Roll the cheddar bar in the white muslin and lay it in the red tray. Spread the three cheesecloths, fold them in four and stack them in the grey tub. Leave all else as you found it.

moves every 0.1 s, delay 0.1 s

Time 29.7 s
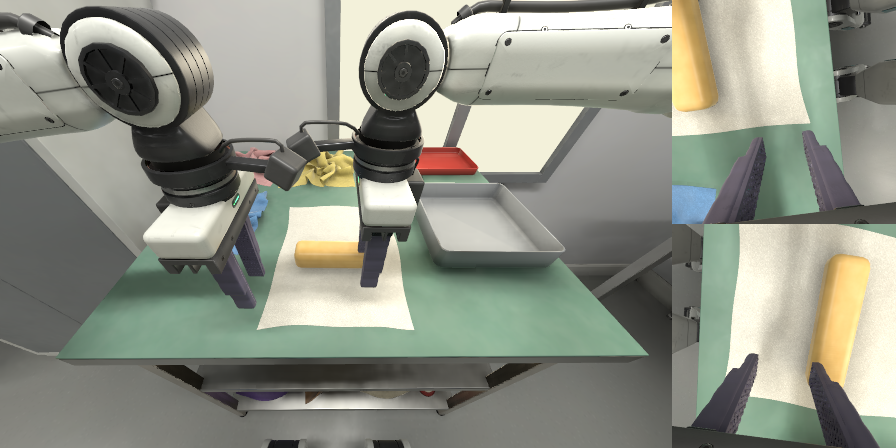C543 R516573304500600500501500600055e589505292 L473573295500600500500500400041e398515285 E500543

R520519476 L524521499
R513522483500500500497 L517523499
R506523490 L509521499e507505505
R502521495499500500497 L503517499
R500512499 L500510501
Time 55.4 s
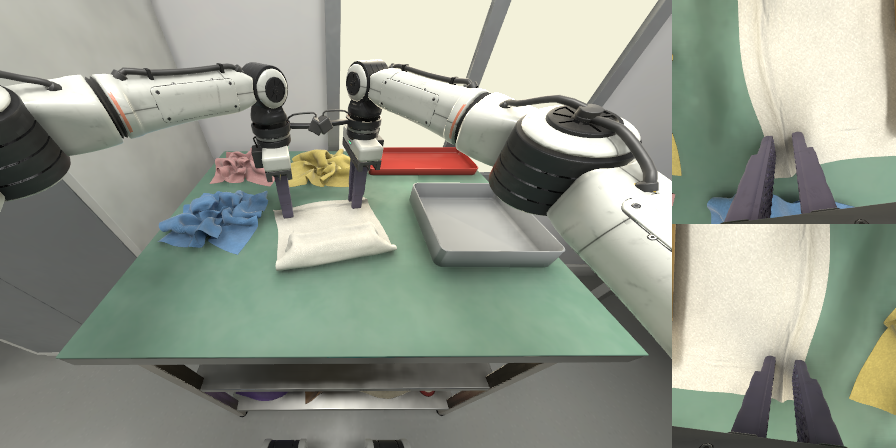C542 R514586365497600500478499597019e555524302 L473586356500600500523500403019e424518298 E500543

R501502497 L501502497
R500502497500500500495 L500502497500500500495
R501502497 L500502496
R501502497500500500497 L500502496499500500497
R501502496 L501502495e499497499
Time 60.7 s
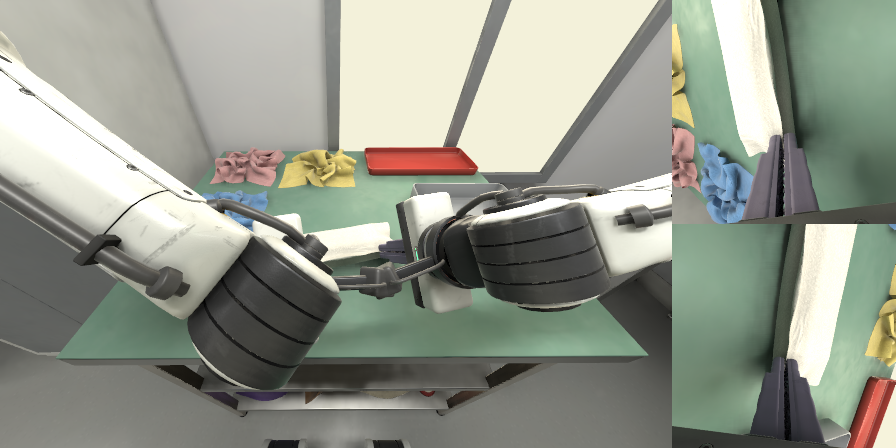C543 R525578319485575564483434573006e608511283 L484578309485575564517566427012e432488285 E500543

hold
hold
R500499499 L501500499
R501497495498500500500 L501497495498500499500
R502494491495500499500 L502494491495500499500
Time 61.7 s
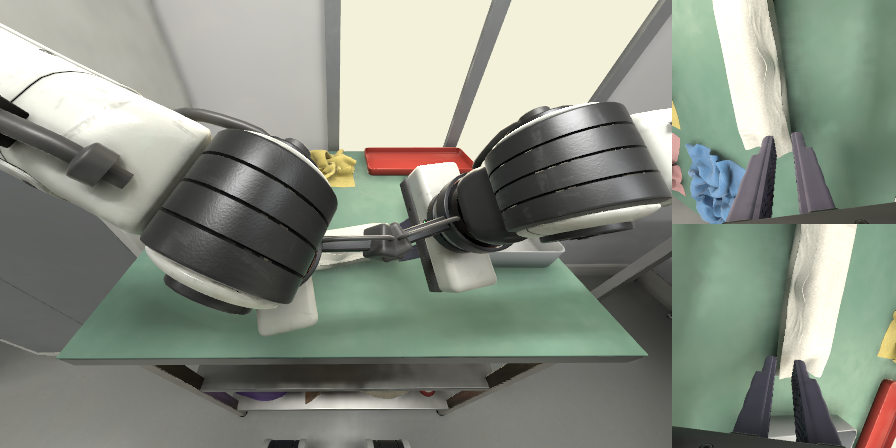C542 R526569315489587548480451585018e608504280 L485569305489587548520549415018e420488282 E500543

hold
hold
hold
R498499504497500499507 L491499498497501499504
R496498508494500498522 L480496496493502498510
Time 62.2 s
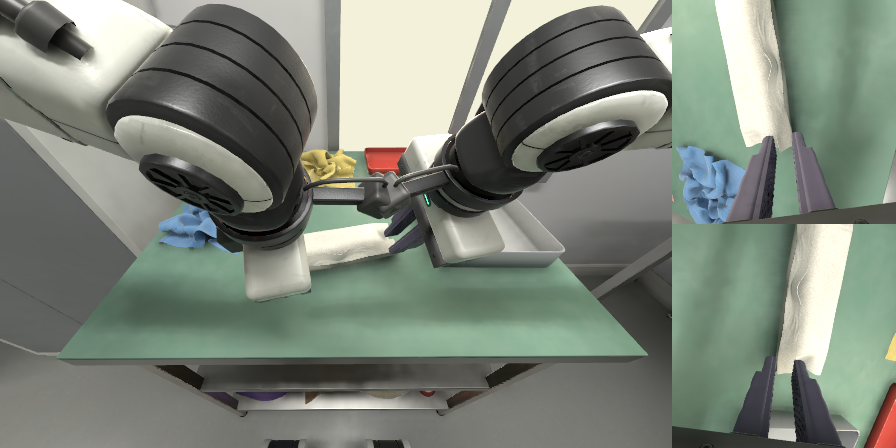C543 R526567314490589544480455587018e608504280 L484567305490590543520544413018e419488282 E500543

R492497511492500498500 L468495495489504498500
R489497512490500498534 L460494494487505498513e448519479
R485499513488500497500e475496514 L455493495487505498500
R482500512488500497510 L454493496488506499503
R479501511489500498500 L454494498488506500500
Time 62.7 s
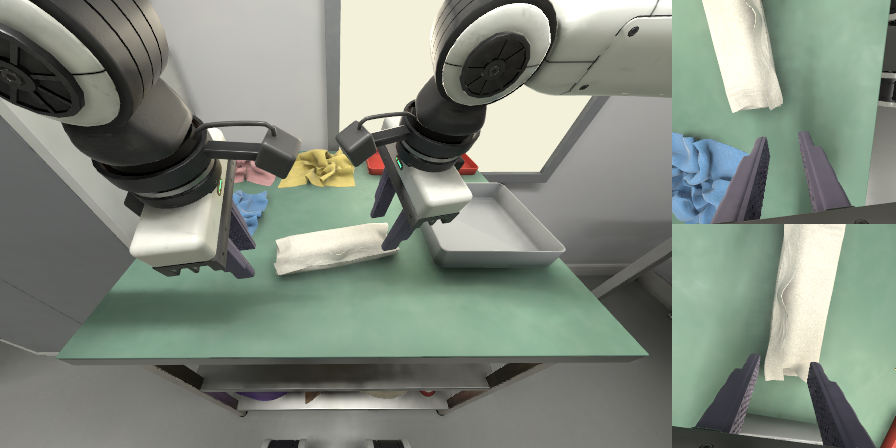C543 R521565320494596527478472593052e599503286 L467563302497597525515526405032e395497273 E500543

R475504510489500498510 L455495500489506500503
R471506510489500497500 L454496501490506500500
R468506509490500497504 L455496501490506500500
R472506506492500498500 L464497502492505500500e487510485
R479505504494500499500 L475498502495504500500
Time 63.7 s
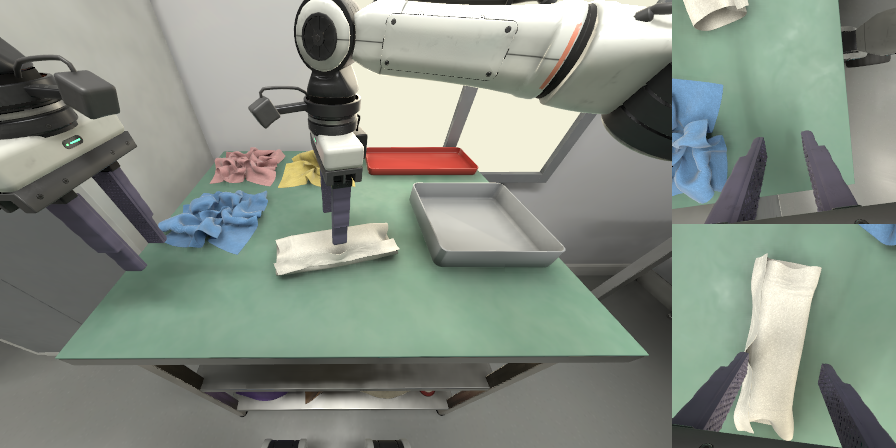C543 R501569326500600500477500597076e570507297 L435560302500600500500500400038e376511258 E500543

hold
R500502503500500500524
R499505506
R498508509
R498509509
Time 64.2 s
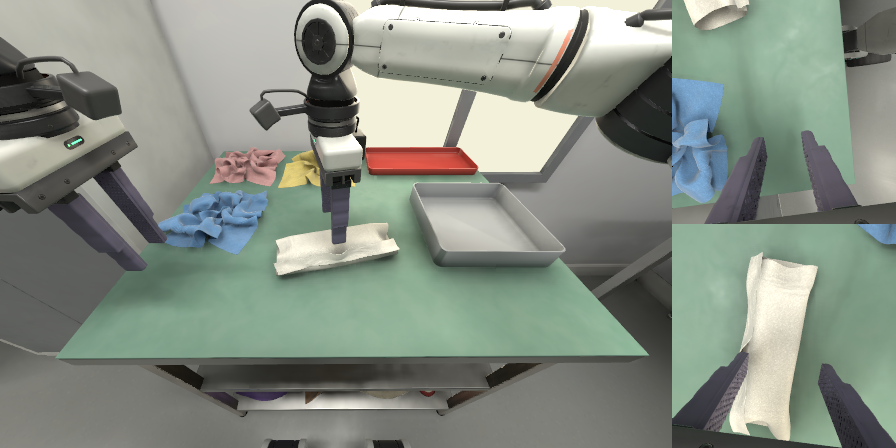C543 R501571329500600500477500597076e569508298 L435560302500600500500500400038e376511258 E500543

R499510507e497502501
R499511504
R499511502
R500511500
R500511499
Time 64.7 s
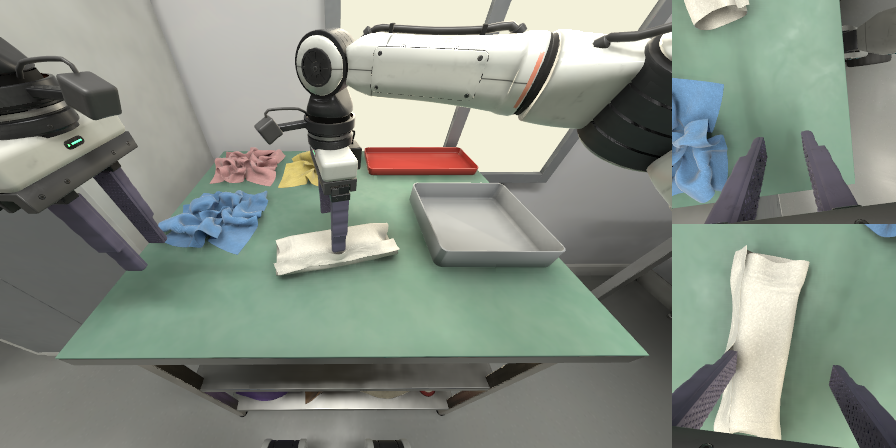C543 R500576331500600500477500597100e568510298 L435560302500600500500500400038e376511258 E500543

R501511498
R502511495
R502511493
R502511491
R502509490
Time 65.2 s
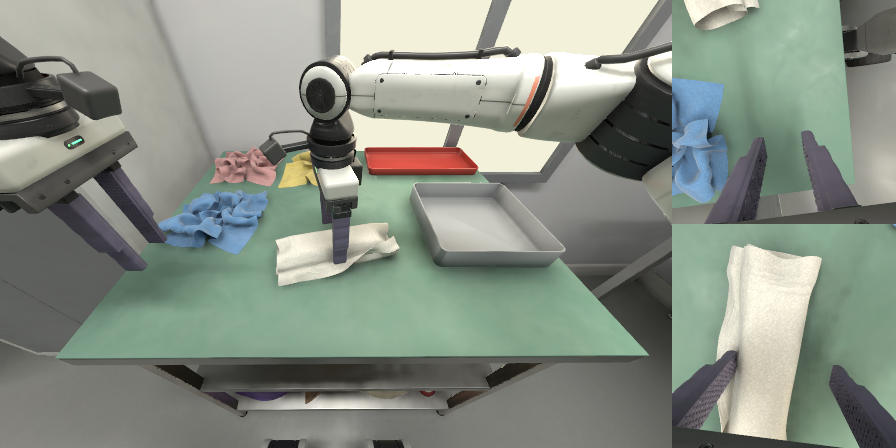C543 R501582328500600501477500597100e570512299 L435560302500600500500500400038e376511258 E500543

R502507490
R502505490
R502502490
R502499492
R501494496e501494498
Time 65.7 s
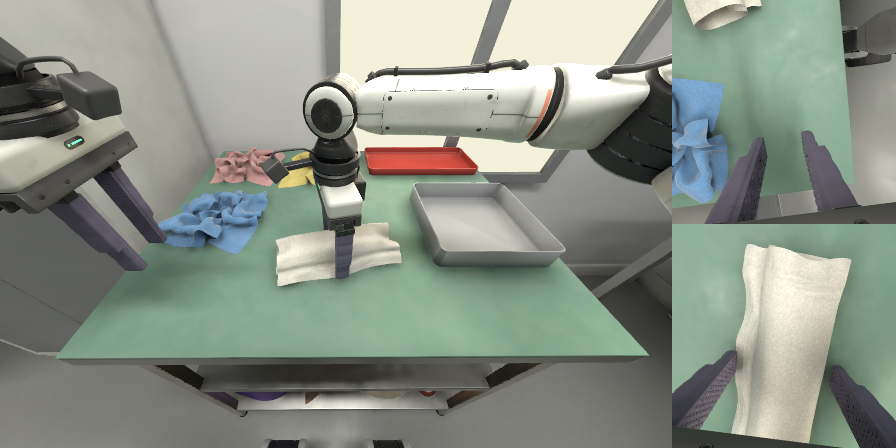C543 R502585323500600501477499597100e573513299 L435560302500600500500500400038e376511258 E500543

R501490498e501491497
R500492500
hold
hold
hold
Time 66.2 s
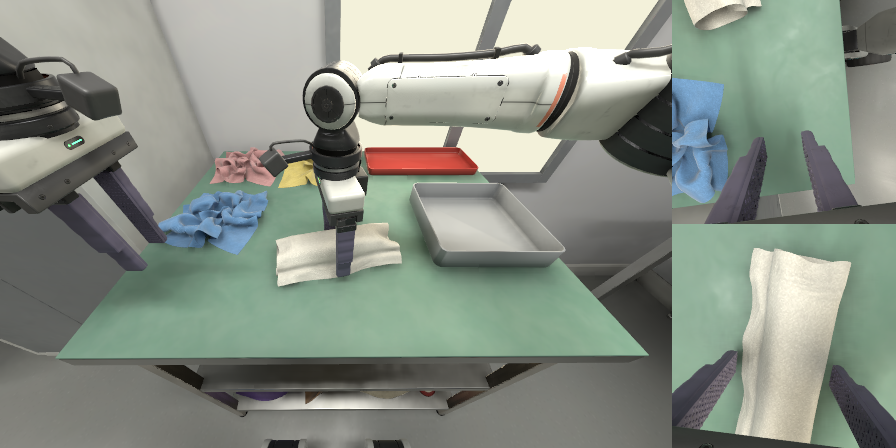C543 R502582322500600500477500597100e573511298 L435560302500600500500500400038e376511258 E500543

R500501504500500500497
R499501507
R499501507
R499501505
R499501503500500500497
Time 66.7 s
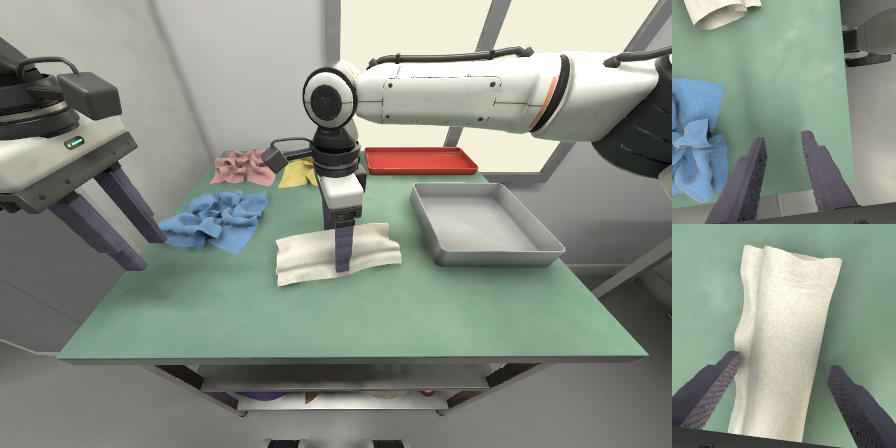C543 R502582325500600500477500597097e572511299 L435560302500600500500500400038e376511258 E500543

hold
R500500500500500500497
hold
R500500500500500500497
hold
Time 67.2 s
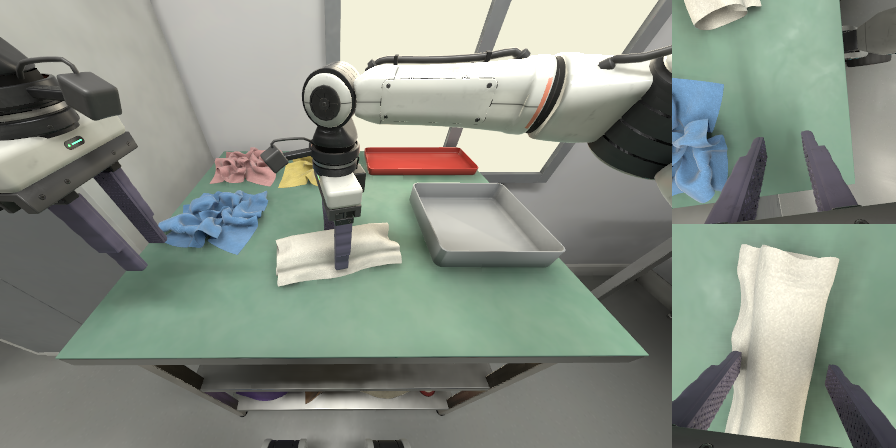C543 R502583325500600500477500597088e572512299 L435560302500600500500500400038e376511258 E500543

R500500500500500500497
hold
R500500500500500500497
hold
R500500500500500500497
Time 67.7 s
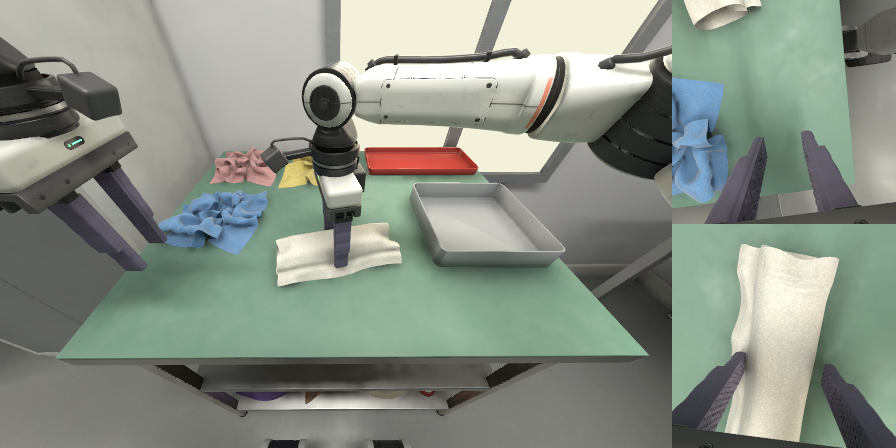C543 R502583325500600500477500597082e572512299 L435560302500600500500500400038e376511258 E500543

hold
R500500500500500500497
hold
R500500500500500500497
hold
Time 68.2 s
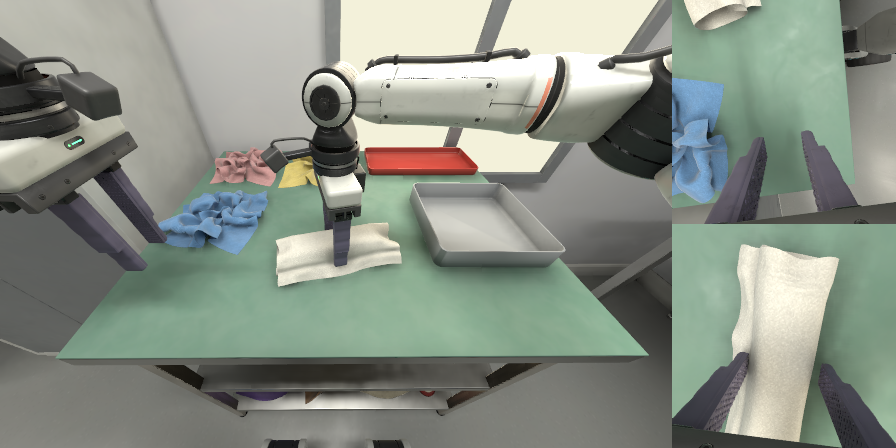C543 R502583325500600500477500597073e572512299 L435560302500600500500500400038e376511258 E500543

R500500500500500500497
hold
R500500500500500500497
hold
R500500500500500500497
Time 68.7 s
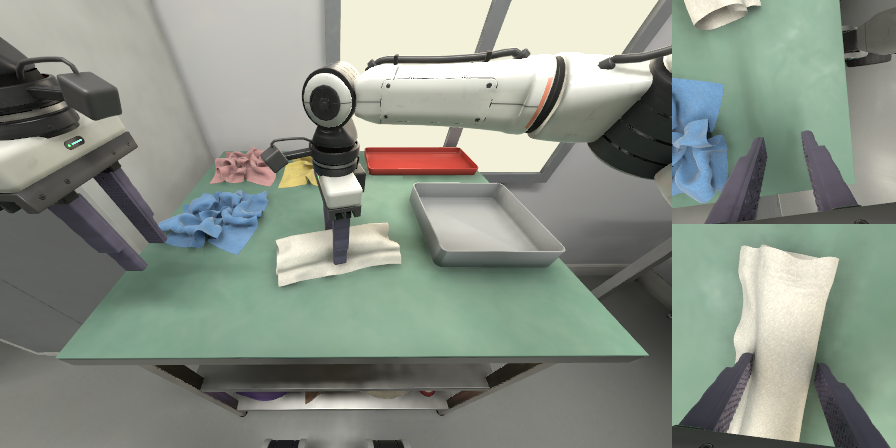C543 R502583325500600500477500597067e572512299 L435560302500600500500500400038e376511258 E500543

hold
R500500500500500500497
hold
R500500500500500500497
hold
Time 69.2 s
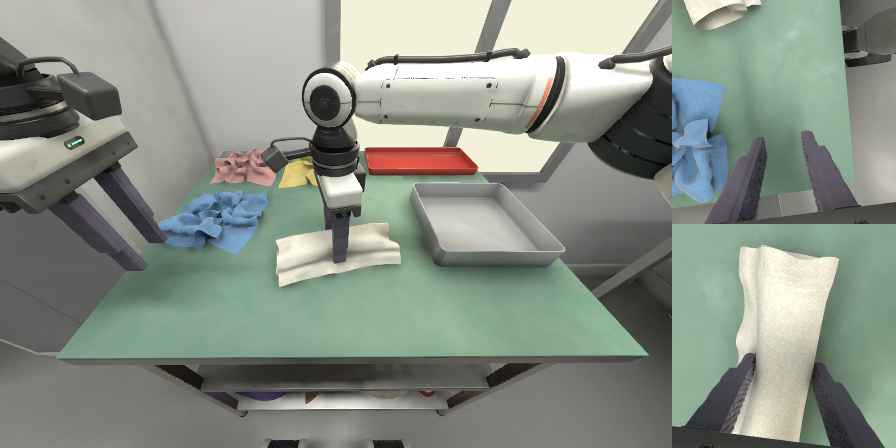C543 R502583325500600500477500597058e572512299 L435560302500600500500500400038e376511258 E500543

R500500500500500500497
hold
R500500500500500500497
hold
R500500500500500500497
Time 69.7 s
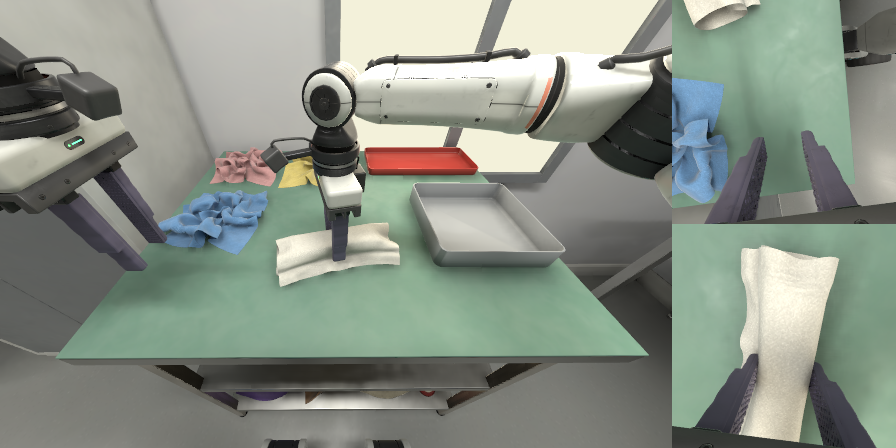C543 R502583325500600500477500597052e572512299 L435560302500600500500500400038e376511258 E500543

hold
R500500500500500500497
hold
R500500500500500500497
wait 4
R500494500
R500487500
R500479500
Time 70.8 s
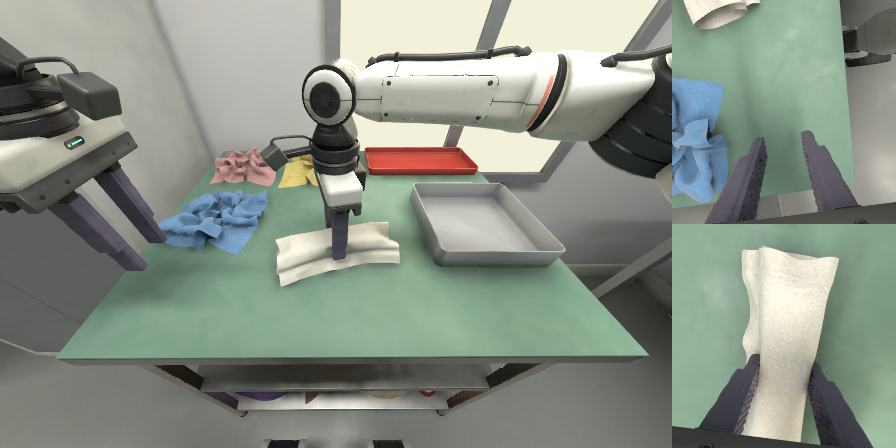C543 R502581325500600500477500597048e572512299 L435560302500600500500500400038e376511258 E500543

R501471502501501501500
R505465509503502501500
R511464516505503501500e506482492
R515472521506503501500e509485492
R517482524507503501500
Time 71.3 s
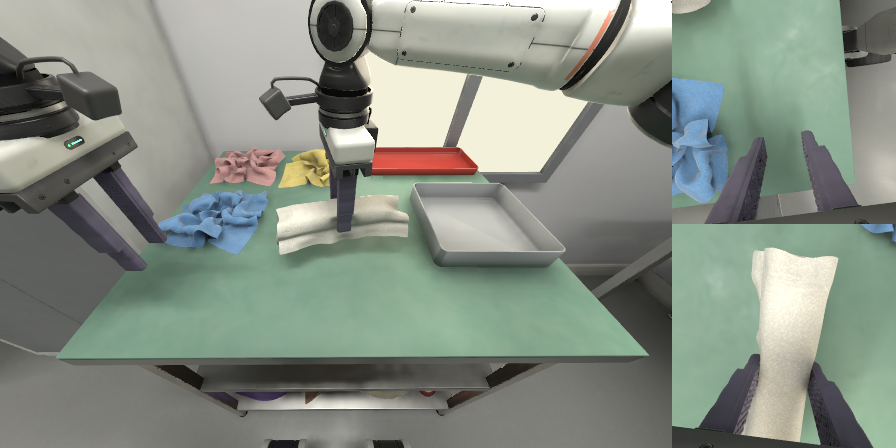C543 R506564331499600507481493598048e575504295 L435560302500600500500500400038e376511258 E500543

R519491526507503501500
R521495527507503501500
R523497527508502500500
R524497528508502500500
R525496529508502501500e517500495
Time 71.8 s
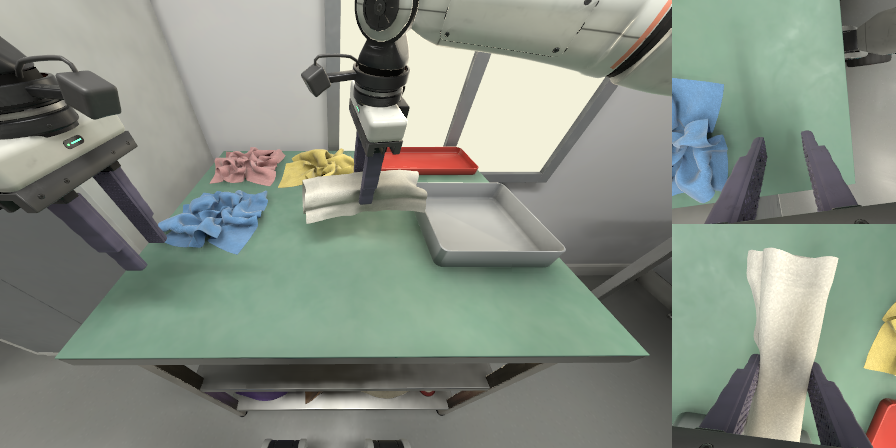C543 R516561344498598519485481597048e581504294 L435560302500600500500500400038e376511258 E500543

R527496531508502501500e516500495
R528496531508502500500e515503496 L500500499
R528497532508503501500e514505497
R528497532508503501500e513505497
R529497532508502500500e512505497
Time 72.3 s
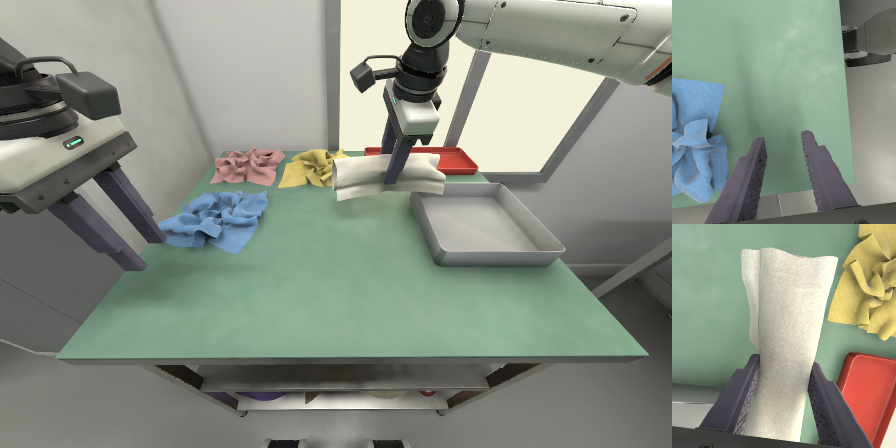C543 R533560363497594534490465593048e591506291 L435560302500600500500500400038e376511258 E500543

R528497533508502500500e510505498
R527497534508502501500e508506499
R526497534508503501500e507506498
R526497533508503501500e505506500
R524497533508502501500e504508501
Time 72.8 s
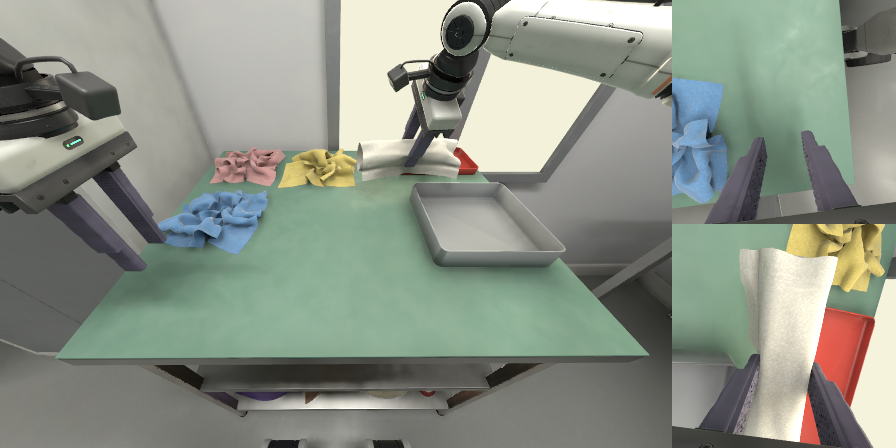C543 R547559382497588548495452588048e595510291 L435560302500600500500500400038e376511258 E500543

R523498533508502500500e500507503
R522500534507502500500e497509504
R522500535507501500500e494509506
R522503536507501500500e491510507 L500500500
R521504536507501500500e488512509
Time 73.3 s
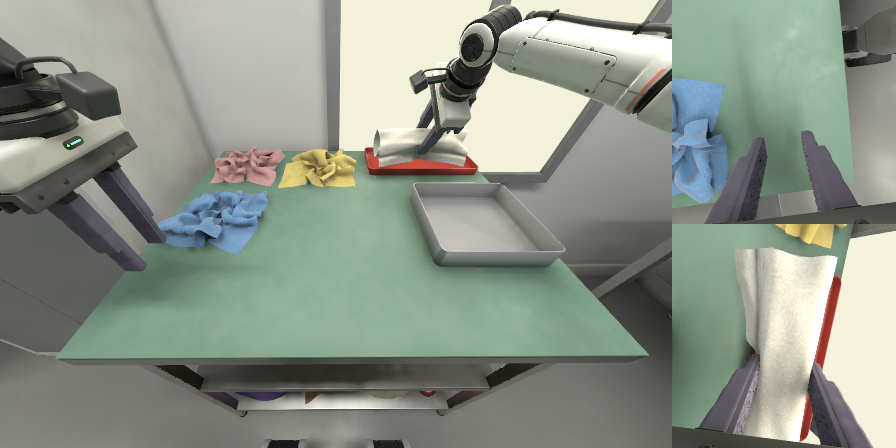C543 R560560401498581558497442581048e592515294 L435560302500600500500500400038e376511258 E500543

R517507534507501500500e486514510
R514508532507501500500e484514509
R509512526506501500500e485514508
R505514519505501500500e489513507
R502514513504500500500e493511505
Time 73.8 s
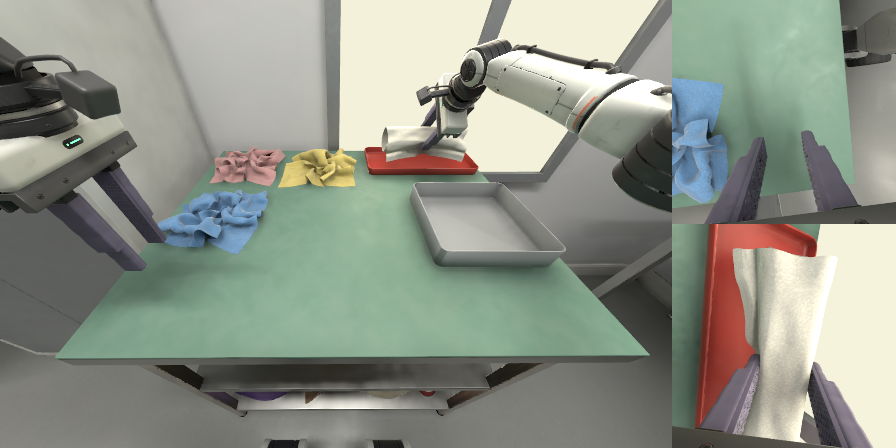C543 R567567417499575566499434575048e584523299 L435560302500600500500500400038e376511258 E500543

R501511509
R500506504
hold
hold
hold
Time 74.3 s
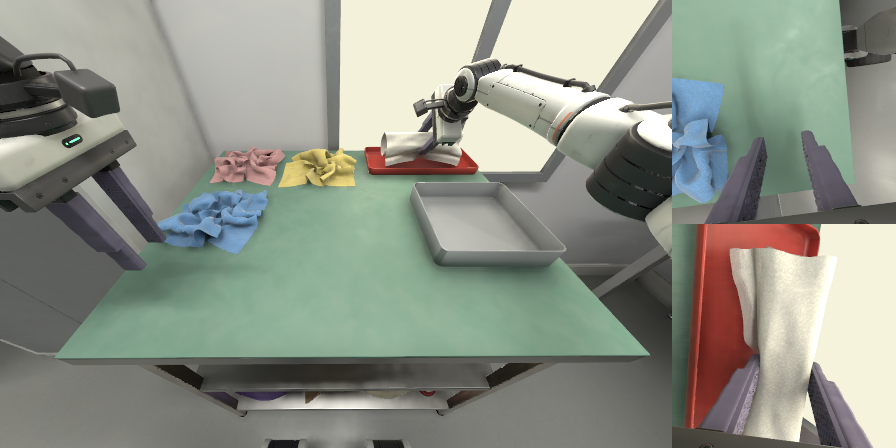C543 R567570419499574568499432574048e582525300 L435560302500600500500500400038e376511258 E500543

hold
hold
R500498500501500500500
hold
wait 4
R499503501
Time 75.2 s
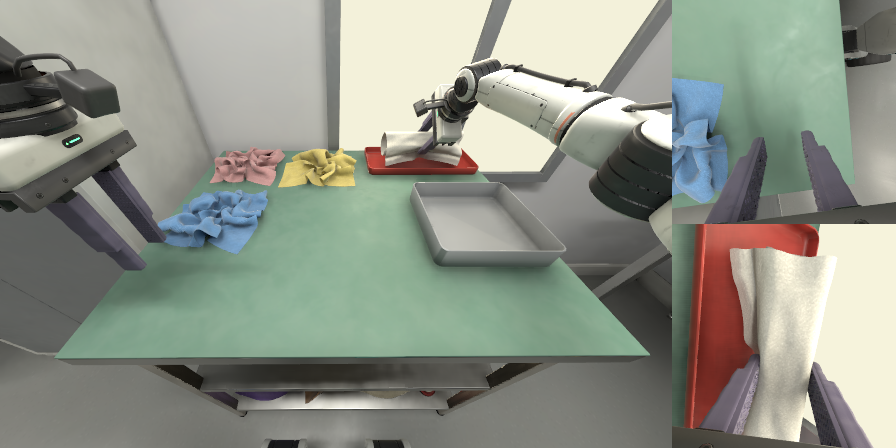C543 R567570419499573568499432573048e583525299 L435560302500600500500500400038e376511258 E500543

R499508502501500500500
R500511500
R501510496500500500500
R500509493498500500500
R499508492496500500500
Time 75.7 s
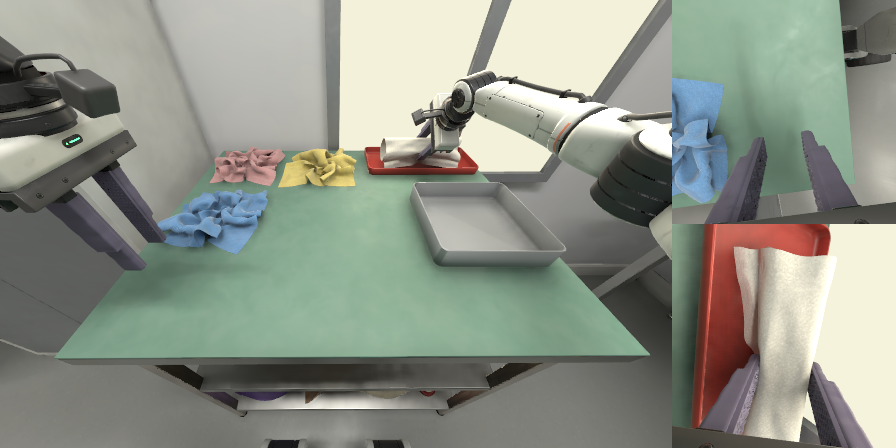C543 R567575418499574568498432574048e585527299 L435560302500600500500500400038e376511258 E500543

R500506492496500500500
R500504492496500500500
R500503491495500500500
R499502492495500500500
R500502494496500500500
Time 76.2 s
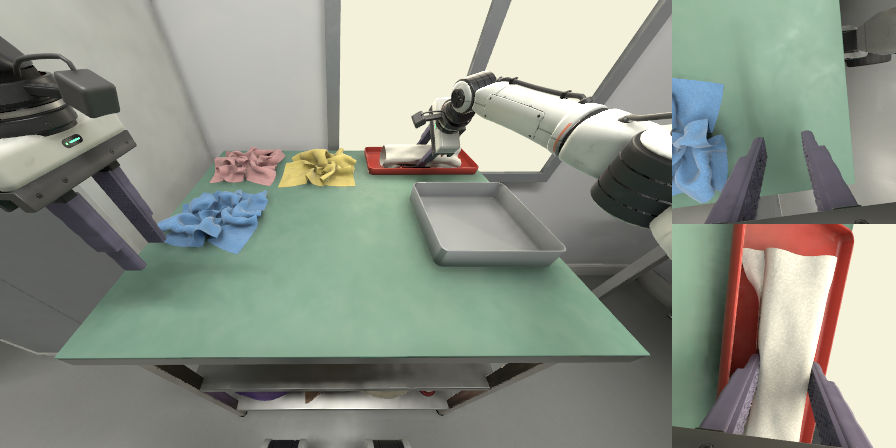C543 R567578414499579561498439579048e585527299 L435560302500600500500500400038e376511258 E500543

R500501496
R499500497499500500500
R500500499
hold
hold
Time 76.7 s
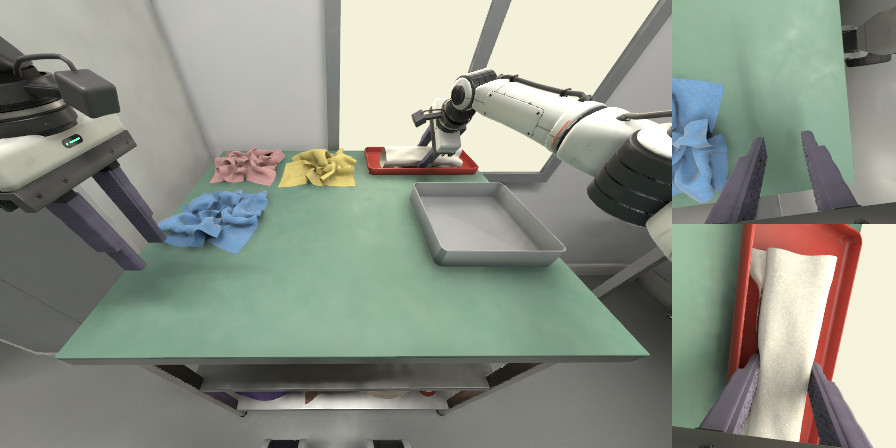C543 R567579413499581559499441581048e584527299 L435560302500600500500500400038e376511258 E500543

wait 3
R500499500500500500507
R500499500500500500514
R500499501
R500498502500500500511
R500498503
R500498503500500500508
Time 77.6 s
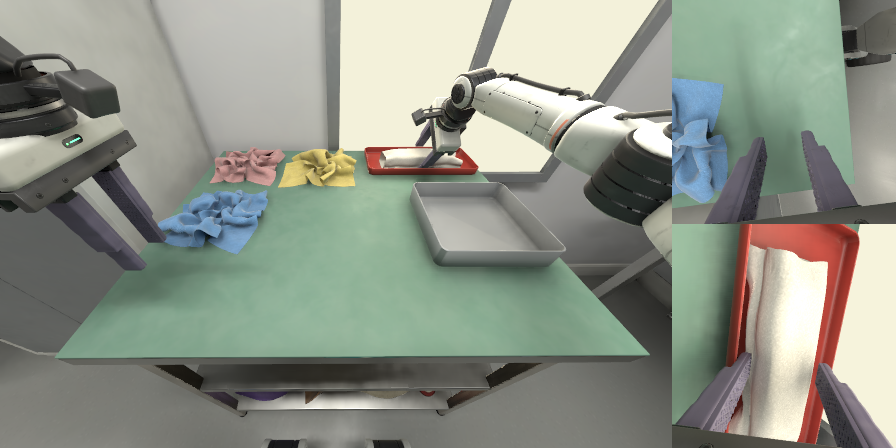C543 R567578413499581559499441581070e583527300 L435560302500600500500500400038e376511258 E500543

R500498503
R500498504500500500508
R500497504
R500498504
R501496504
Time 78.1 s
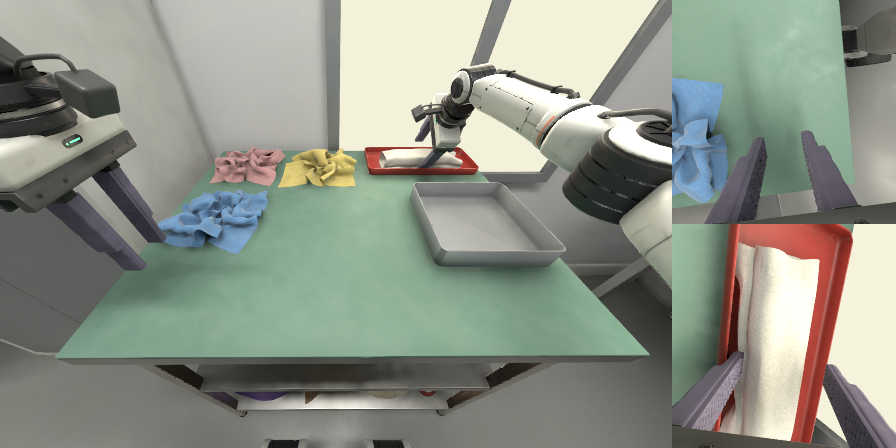C543 R567577415499581559498441581086e576527301 L435560302500600500500500400038e376511258 E500543

R500497504
hold
hold
hold
hold
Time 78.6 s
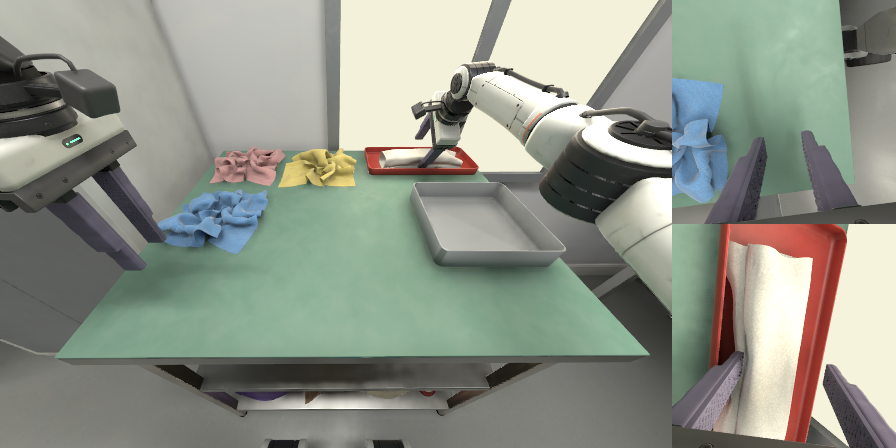C543 R567576416499581559498441581086e572527302 L435560302500600500500500400038e376511258 E500543

R500494497
R500488493
R501480489
R500475488
R500472489
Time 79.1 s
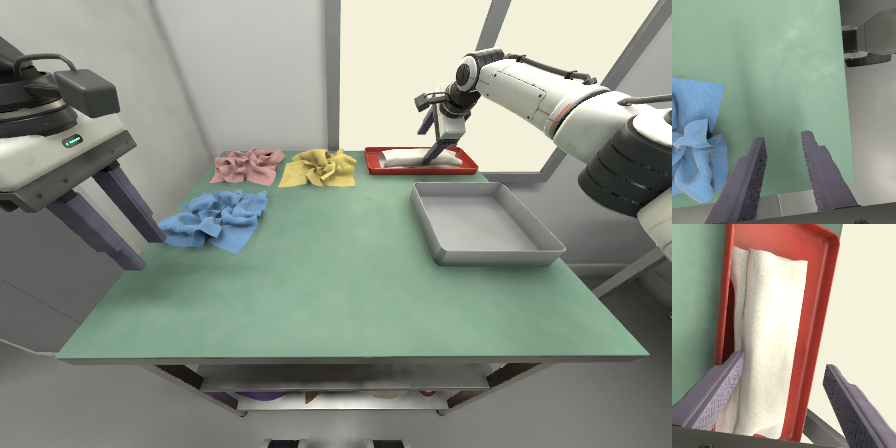C543 R567569413499581559499441581086e580524300 L435560302500600500500500400038e376511258 E500543

R499472489500500500497e511481494
R498475487499500500500
R496477484
R492481481498501500500
R487483480498501500497
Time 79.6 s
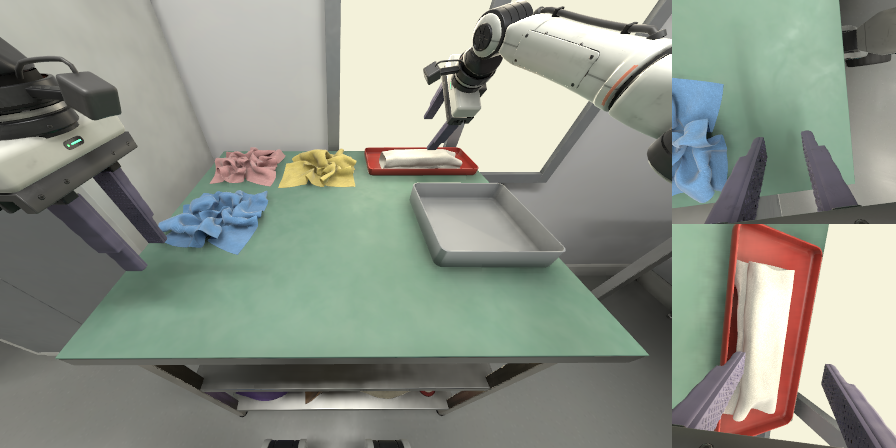C543 R565555404500581558499442581083e589514295 L435560302500600500500500400038e376511258 E500543

R486488483498501500500
R490493486498500500497
R495497492
R498499498500500501497
hold
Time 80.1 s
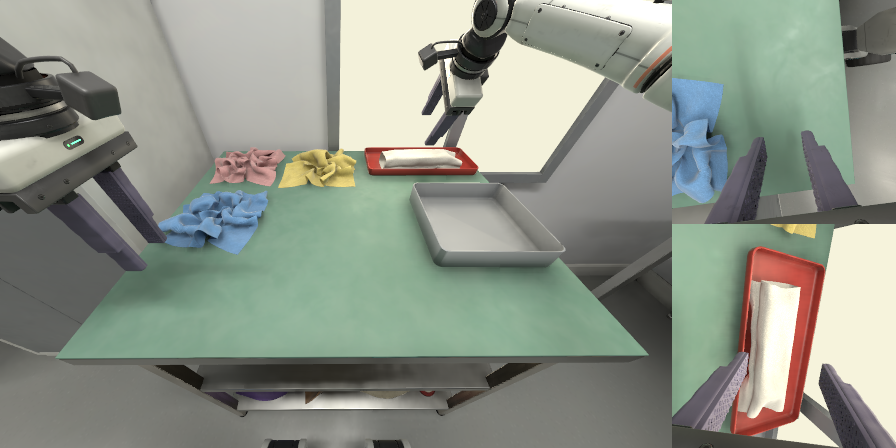C543 R561551399500582557500443582074e591511293 L435560302500600500500500400038e376511258 E500543

R499500500500500500497
R500500500
R500500500500500500497
hold
R500500500500500500497
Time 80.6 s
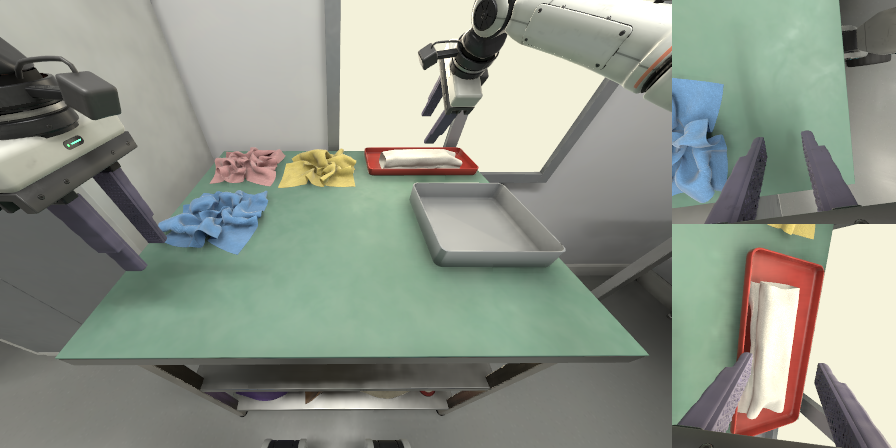C543 R561551399500582557500443582068e591511293 L435560302500600500500500400038e376511258 E500543

hold
R499500500499500500497
R495501496498499500500 L498500501500498500500
R488502490496498501497 L496500503500495500500
R481503484493498502500 L494500505499493500500
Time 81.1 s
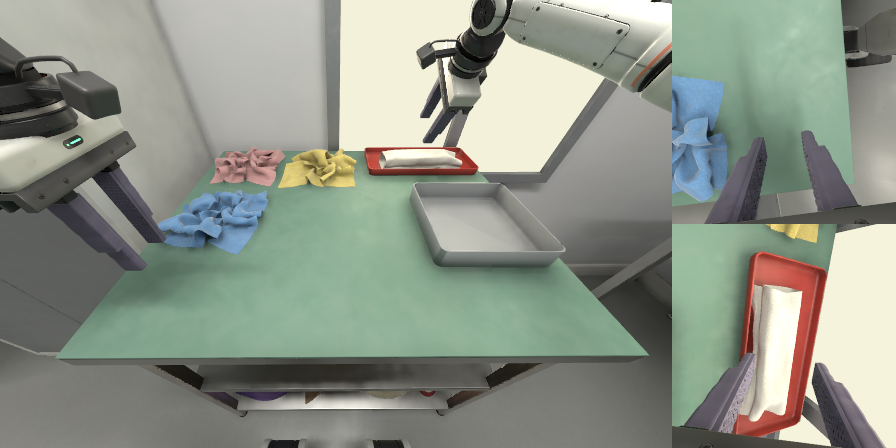C543 R559551397499584555499445584059e590511294 L434560302500600501502501400038e376511258 E500543

R474505479490497503497 L492500506499491500500
R468507473487496503500e484495504 L490501507500488500500
R463507469485496504497e480495505 L489500508501486500500
R461505469485496504500e477498506 L488500509500486500500
R461507469484495504497e474501507 L489501510500486500500
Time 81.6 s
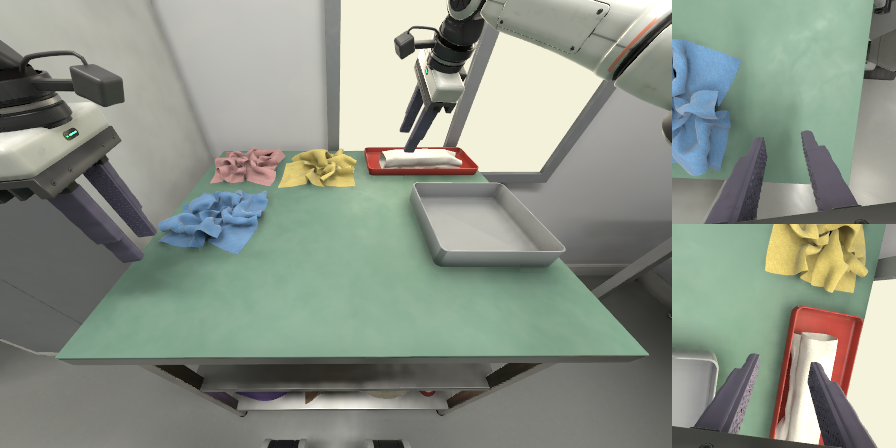C542 R541554382490594532496467594053e581509296 L429560307500600500526500403038e376512257 E500543

R461507469484495504500e472502507 L490501509500486500500
R461507469485495504497e472503507 L490501509500486500500
R460507469485495504500 L490501509500486501500
R461506470485496504497 L491501510500486501500
R460505471489496504500 L492501509500486500500
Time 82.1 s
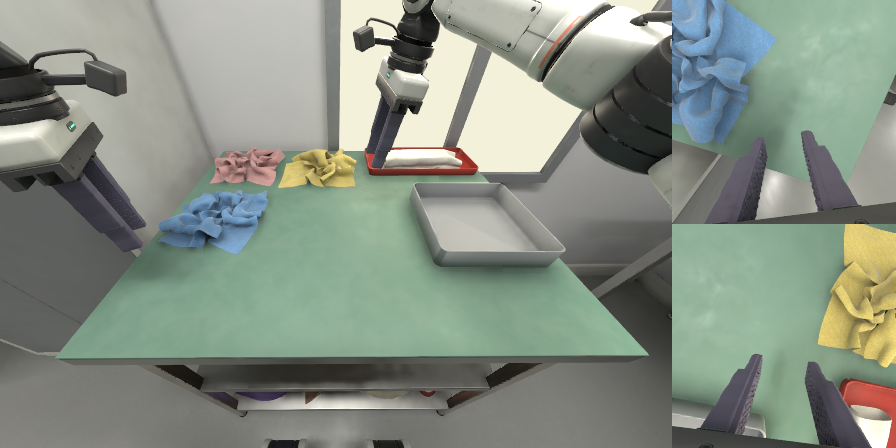C543 R519558365481598503488495599044e566511299 L423561312500600500551500414038e376513257 E500543

R460506472494496504500 L493501509501486500500
R459506471497497505500e504502501 L493501509501486500500
R458505470498498506497e506501501 L493501510500486500500
R457504469498497506500e502502501 L494502509500486500500
R457504469499497506500 L495502509500486500500
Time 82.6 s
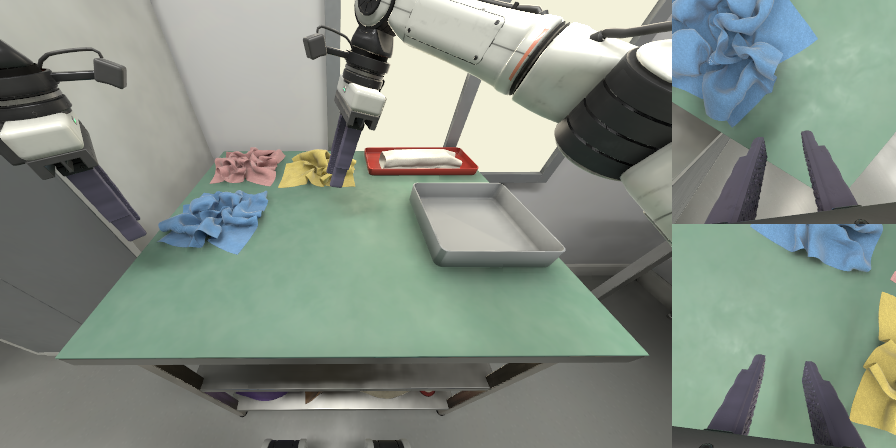C543 R496561349473596495482500598041e565513300 L419562317500600500572500431038e376513258 E500543

R457505471499497505500 L495502509500486500500
R458506472499497505497 L496502510500486500497
R457506474498497506500 L496502510500486500500
R459506477499498506497e486504501 L497502510500486500500e503496503
R459508481499498506500e484504500 L498504510501486500500
